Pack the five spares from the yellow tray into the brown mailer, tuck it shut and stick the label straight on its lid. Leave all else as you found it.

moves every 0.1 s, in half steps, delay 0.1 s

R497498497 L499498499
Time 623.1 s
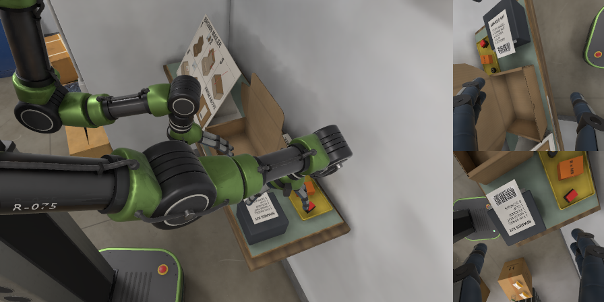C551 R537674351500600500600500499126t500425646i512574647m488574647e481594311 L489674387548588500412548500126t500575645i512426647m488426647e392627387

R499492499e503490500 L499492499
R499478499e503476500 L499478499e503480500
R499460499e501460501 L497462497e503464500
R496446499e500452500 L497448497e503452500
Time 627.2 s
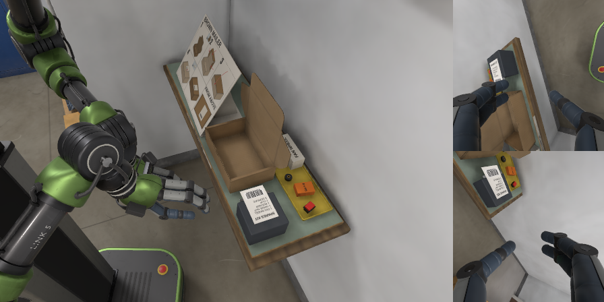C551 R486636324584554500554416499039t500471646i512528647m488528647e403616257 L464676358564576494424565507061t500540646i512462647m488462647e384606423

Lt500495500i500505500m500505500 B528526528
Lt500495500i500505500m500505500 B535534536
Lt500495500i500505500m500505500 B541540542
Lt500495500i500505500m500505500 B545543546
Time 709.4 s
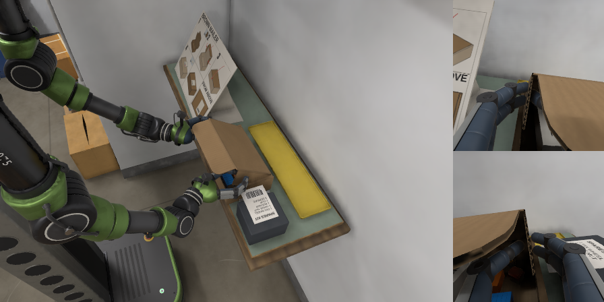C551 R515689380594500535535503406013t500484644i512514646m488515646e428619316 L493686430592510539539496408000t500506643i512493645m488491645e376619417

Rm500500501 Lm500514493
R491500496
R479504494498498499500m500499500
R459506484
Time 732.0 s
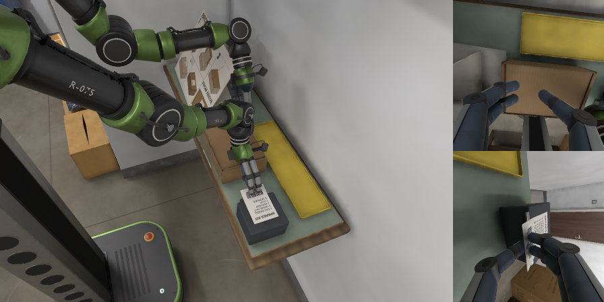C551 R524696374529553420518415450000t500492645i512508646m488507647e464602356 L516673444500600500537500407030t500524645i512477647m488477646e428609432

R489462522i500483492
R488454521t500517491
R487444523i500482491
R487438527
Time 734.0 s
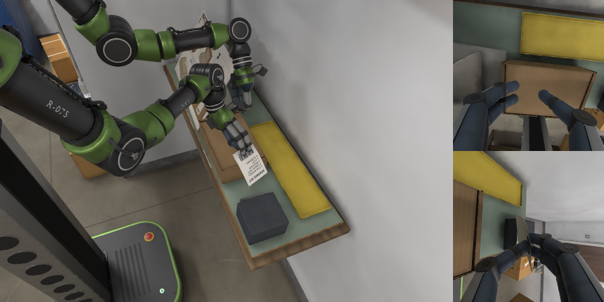C551 R515671394564552443533415459000t500495644i512507646m488505646e443614344 L516673444500600500537500407030t500524645i512477647m488477646e428609432

R449502577493386480500
R449506581487388478500
R452508580483392478500
R459508568484410481500
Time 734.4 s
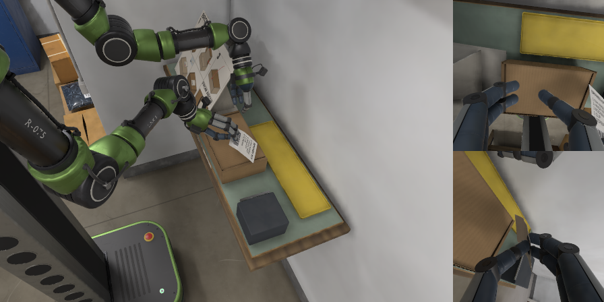C551 R507671408591542494541410487000t500495644i512507646m488505646e433618329 L516673444500600500537500407030t500524645i512477647m488477646e428609432

R467506552487432484500
R480504531493460491500
Ri500482490
hold
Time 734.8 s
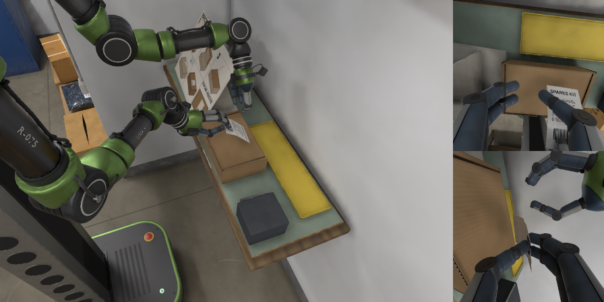C551 R501672419589534531533406511000t500495644i512507646m488505646e430619323 L516673444500600500537500407030t500524645i512477647m488477646e428609432

hold
hold
R504508501498500499500 L500502489
R509518505498498499500 L502504477
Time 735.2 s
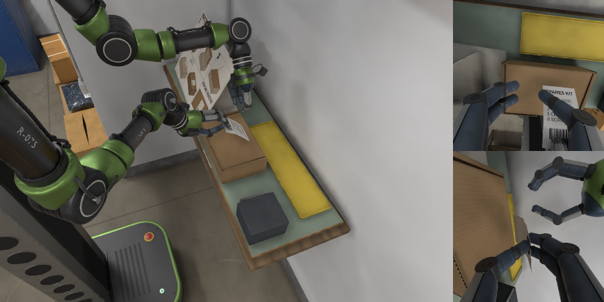C551 R501673420588534533532406512000t500495644i512506646m488505646e430619323 L516673444500600500537500407030t500524645i512477647m488477646e428609432

R513530510496498499500 L508510462
R513538510496498499500 L512514453
R510540506497498501500 L513518445
R502536501496498505500 L513518443
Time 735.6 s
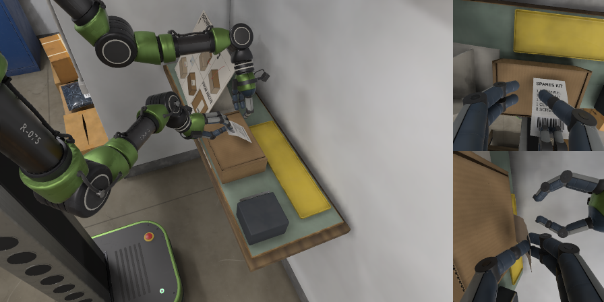C551 R503678422588534533531406515000t500495644i512506646m488505646e431619326 L517675438500600500537500407030t500524645i512477647m488477646e428609431

R493534495496500511500 L512518440
R489530496494500515500 L512520442
R487528495493500519500 L509526454
R487528495492500521500t500515492i500481489m500481489 L506536468
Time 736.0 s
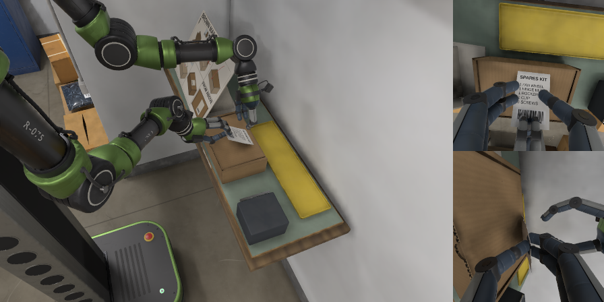C551 R503684421585540533537408517000t500495644i512506646m488505646e432618329 L520679429500600500537500407030t500524645i512477647m488477646e430609428

R487530495491500522500 L503542482
R487530495491500522500 L499548491
R491524496492500521500 L500548496
R493518497494500515500 L498548499
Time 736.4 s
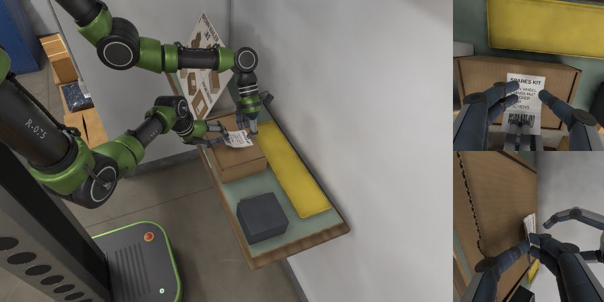C551 R501689420580552530548415521000t500494644i512506646m488505646e434618331 L521686426499600500537500407030t500524645i512477647m488477646e432608427

R494510498496500509500 L498540499
L496532499
L498520499
L498512499
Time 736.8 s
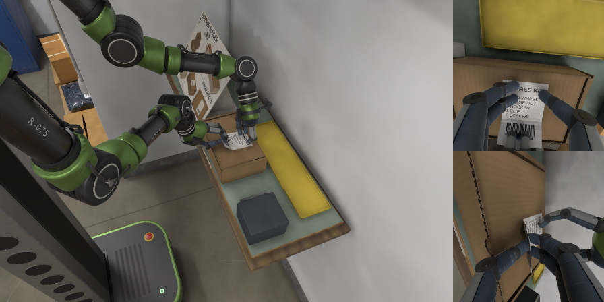C551 R500691420577557529552418523000t500494644i512506646m488505646e435618332 L521693426499600500537500407030t500524645i512477647m488477646e435606427

L498508499
hold
hold
hold
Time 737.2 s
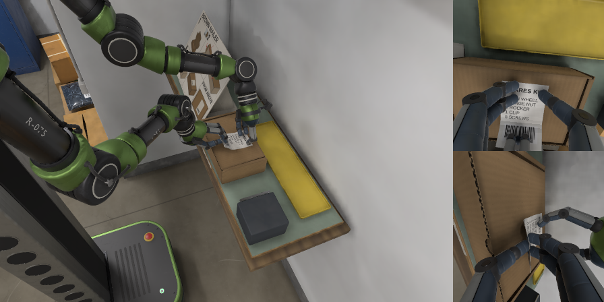C551 R500691420577557529552418523000t500494644i512506645m488505646e435618332 L521694426500600500537500407029t500524645i512477646m488477646e435606427

Rt500508496i500490495m500490495 L496508499t500501501
Rt500500501i500499500m500499500
Rt500499500i500502500m500502500 Li500499501
Rt500497500i500503500m500503500
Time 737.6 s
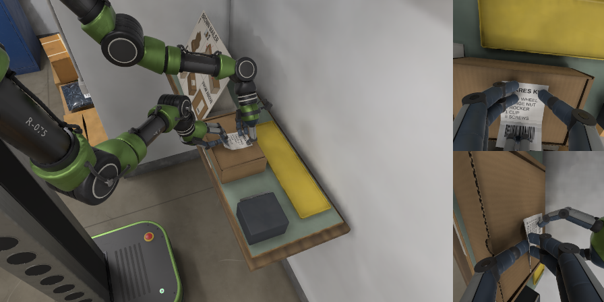C551 R500691420577557529552418523000t500493644i512507646m488506647e435618332 L521694426500600500537500407029t500523645i512477646m488477646e435606427

Rt500496499i500504499m500504499
Rt500493500i500505500m500507500
Rt500492501i500505501 Lt500502500
Rt500492502
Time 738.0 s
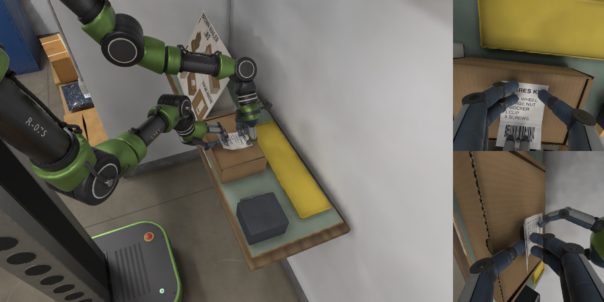C551 R500691420577557529552418523006t500488644i512511645m488511646e435618332 L521694426500600500537500407029t500523645i512477646m488477646e435606427

R503498499t500494502m500502500
R506500500t500496501 Lt500502501
R508500501i500501500m500501500
R510500502 Li500499502
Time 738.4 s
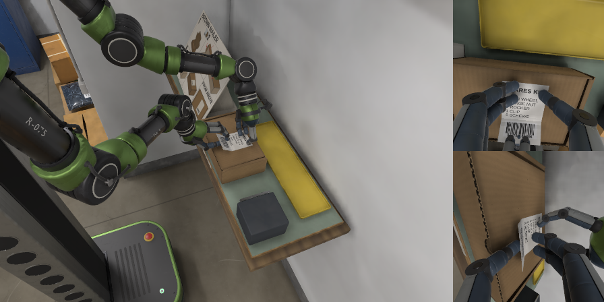C551 R500691420577557529552418523015t500481646i512514646m488514646e435618332 L521694426500600500537500407030t500524645i512477646m488477646e435606427

R510500502
Rt500500501 L496508499
Lt500502501
Li500498501
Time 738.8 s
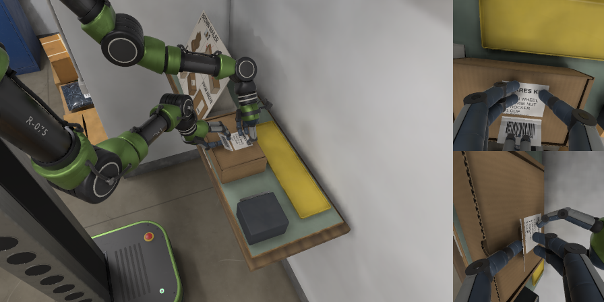C551 R501691421577557529552418523014t500483645i512514646m488515646e435617333 L521693426501600500537500407030t500524645i512478647m488477646e436606427

hold
hold
Li500497501
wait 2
Rt500498501
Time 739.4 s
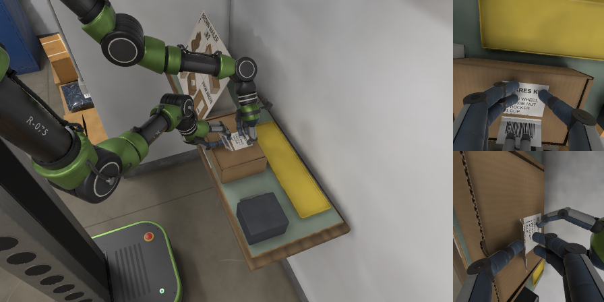C551 R501691421577557529552418523014t500483646i512514646m488515646e435617333 L521693426501600500537500407029t500524646i512477647m488477646e436606427

Lt500503501
hold
hold
hold
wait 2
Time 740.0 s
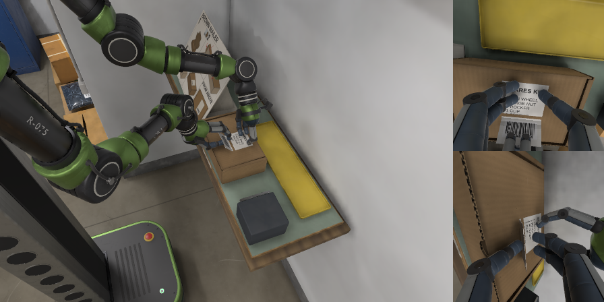C551 R501691421577557529552418523015t500483646i512514646m488515646e435617333 L521693426501600500537500407029t500524646i512477647m488477646e436606427

R493496497t500502499
R483494494
R470488488 Li500496501
R465484486t500501500
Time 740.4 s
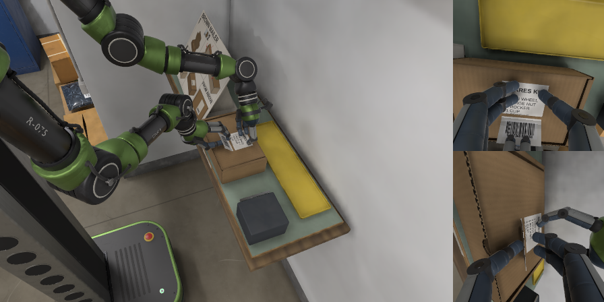C551 R501691420577557529552418523014t500483646i512514646m488515646e435617333 L521693426500600500537500407029t500524646i512477647m488477646e435606427

R465474484 Lt500504501
R475466488499500502500
R501466496499500508500
R528474505497500514500
